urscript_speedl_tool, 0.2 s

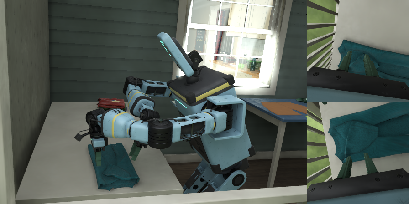R -52 608 1261, -32 94 -9, -31 -1 95, 34. L -204 607 1181, 6 100 1, -32 1 95, 34. Base. Camera 1514, 2 26 97, 100 -8 0

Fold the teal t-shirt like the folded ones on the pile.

speedl(in_tool([0.000, 0.000, 0.000, 0.00, 0.00, 0.00]), a=5) # right
rq_move(176) # right
speedl(in_tool([0.000, 0.000, 0.000, 0.00, 0.00, 0.00]), a=5) # left
rq_move(176) # left
set_base([-0.067, 0.139, 0.00])
